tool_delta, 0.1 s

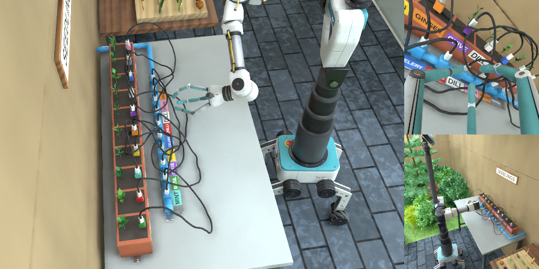R -99 1375 1256, -92 37 13, 5 -22 97, 35, tips 0 -23 199, 21 12 200, -21 12 199. Base. Camera 2294, 0 78 62, 100 0 0

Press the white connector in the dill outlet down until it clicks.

R522506448499499500499t500500500i499500500m500500500 B500500500
